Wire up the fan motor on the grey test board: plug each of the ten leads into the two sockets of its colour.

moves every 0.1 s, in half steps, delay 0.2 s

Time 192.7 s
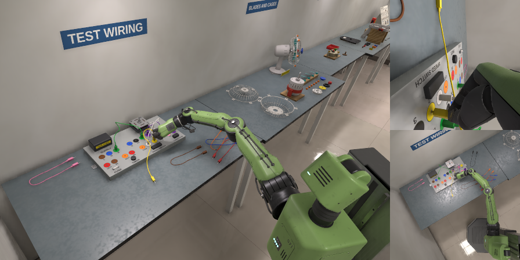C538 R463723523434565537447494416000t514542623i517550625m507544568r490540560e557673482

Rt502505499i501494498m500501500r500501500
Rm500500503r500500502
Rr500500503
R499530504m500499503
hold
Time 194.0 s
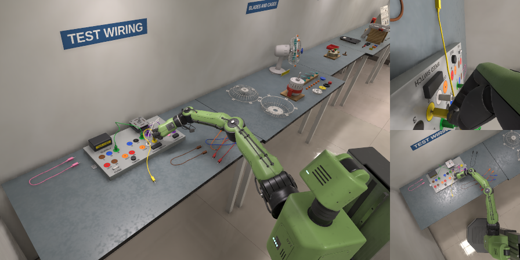C538 R463723524433565536448493415000t515539623i517553624m507543573r490540565e557673482

R500498498502500500500t501497501i500503501
Ri500499501
R500500500502500500500t500502500
R500500500
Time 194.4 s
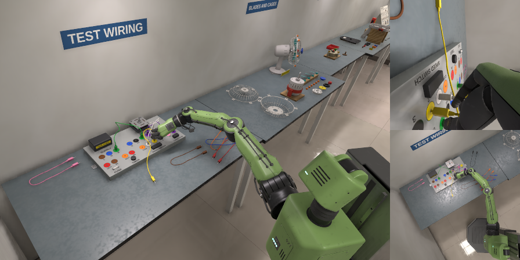C538 R462723524433565536448493415010t515529625i515564625m507543574r490540566e557673482

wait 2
Rt500505500i501494500
R502498499500498500500
Rt500505500i501494500
Rt500505500i501494500
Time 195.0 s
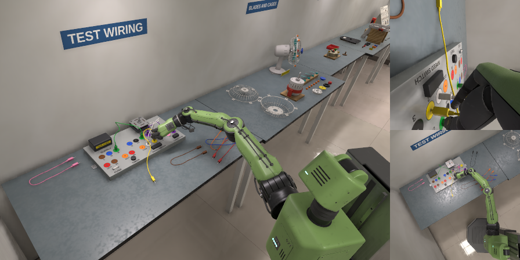C538 R462723524433565536448494415005t515532625i516561626m507543574r490540566e557673482

Rt500505500i501494500
Rt500502499i500497499
R500502500t501510496i501489495m500500499r500500499
R500506500500502500500t502521492i503479491m500500497r500500497
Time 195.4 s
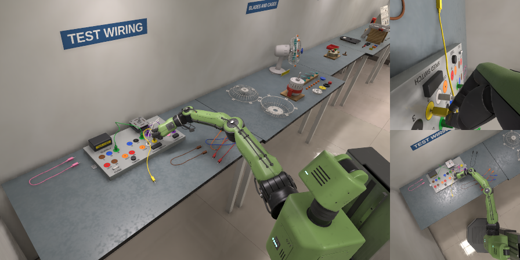C538 R463722524433565536449494414000t515537625i517555627m507543574r490540566e557673482

R500510500t502517495i503484494
R502516500500504500500t502517495i503483494m500500497r500500497
R501522502t502519493i502480492m500500497r500500497
R501526502500504498500t503522492i503477490m500500497
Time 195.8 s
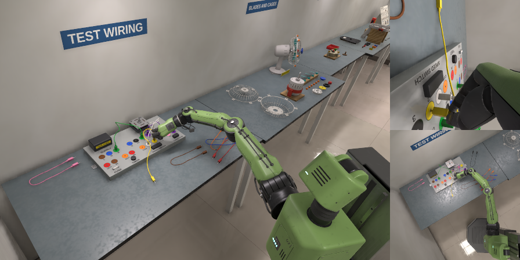C538 R462723524433564536448494415000t515538624i517554626m507544572r490540563e557673482

R502530507499506498500t502518494i501480492m500500497r500500497
R502532509t502513496i500486495m500500497
R502532507t503514495i502484494m500501498r500501499
R503532505t504512496i502485495
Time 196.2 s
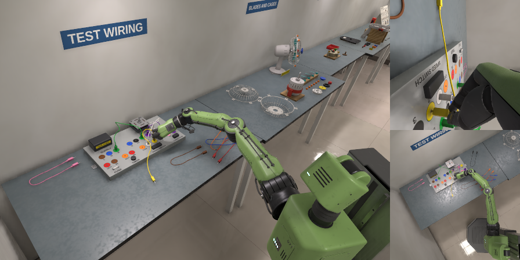C538 R462723523433564538446494416000t513539625i517554626m507544568r490540560e557674482

Rt504509497i502488496m500500501r500501501
Rm500499502r500500502
hold
Rm500500502
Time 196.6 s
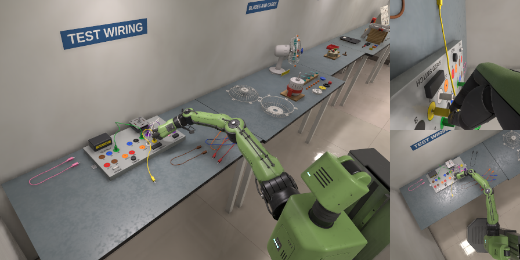C538 R462723524433563539445494416000t512539624i516555626m507544566r490541559e558674482

hold
R503530503499500498500
R506530501499498496500
R506532500499498496500
R506532500499498498500
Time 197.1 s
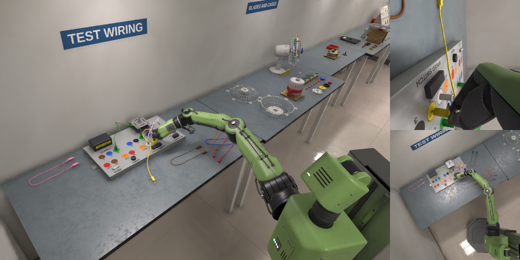C538 R462723523433563538446494416000t512538624i516554626m507544569r490541561e558675482

R505528503
R505526505
R502526509499504496500
R501526511
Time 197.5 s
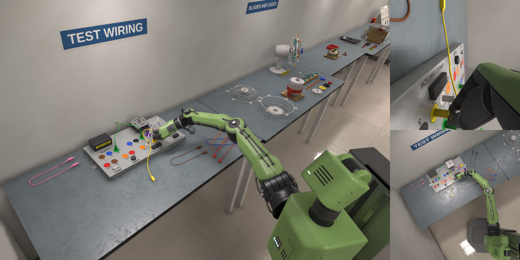C538 R463724523432563537447494415000t512537625i516553626m507544569r490541561e558674482

R500526508499506498500
R498526508499506498500
R496526507t503513497i502487496
R497528505t504514496i503486495
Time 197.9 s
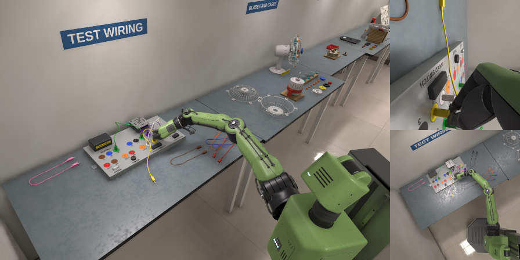C538 R463724523433564538446494416000t512537625i516553626m507544569r490541561e558675482

R499528504499500498500t504516495i503485495m500500499
R501528502499498498500
R503528503t503511497i501490497
R505528505
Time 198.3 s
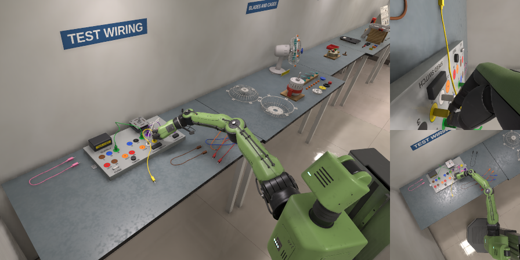C538 R463724523433563539446494416000t512537625i518553626m507544569r490541561e558675482

R502520507t506512497i500487496m500500501
Rt507512497i501485495
Rt508513496i502484494
Rt508515496i503483494m500500499
hold
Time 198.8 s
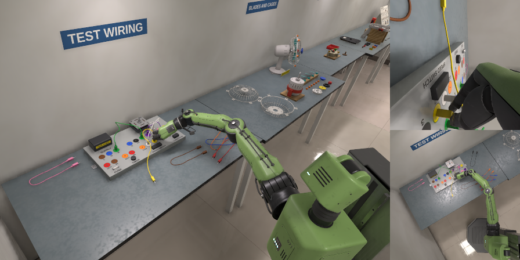C538 R463725523433564538446494416000t508538624i516555627m507544569r490541561e558675482

R500510502498500500500t508508497i501489496m500500501r500500501
R500502500498496500500t507496499i498501498m500500504r500499503
R500502500t506489500i498510499m500500506r500499505
R500502500t506488501i498512499
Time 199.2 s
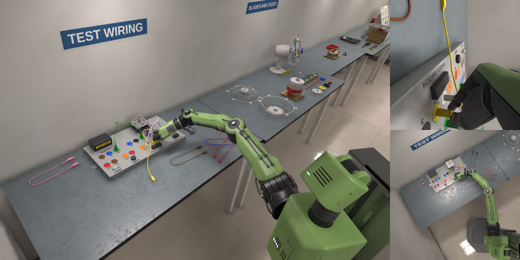C538 R463725523433564537447493416000t509539624i518556627m507544568r490541561e558675482

R500500498t506488501i498512499
R502496499498500500500t502494500i498505499
R511488497495494497500t500499500i499501500
R520476493491486496500
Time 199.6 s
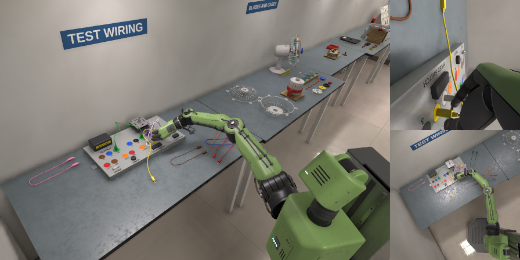C538 R463726523433564536448493415013t515527624i516567625m507544574r490540566e558675482

R532454485486478497500
R540438481482474500500i500499500
R531444485485482501500t500501500
R516458492491490502500
